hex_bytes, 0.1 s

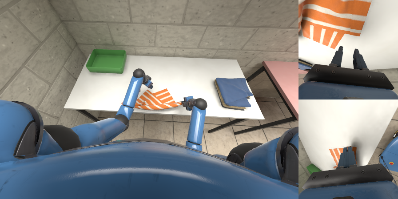R 275 744 369, -9 87 49, 25 50 -83, 3. L 4 716 511, 31 91 26, -71 4 70, 34. Base. Head 5 62. Camera 833, 0 88 47, 100 0 0

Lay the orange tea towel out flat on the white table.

800800800800800800F7077F78688882980B887A30800800800800800
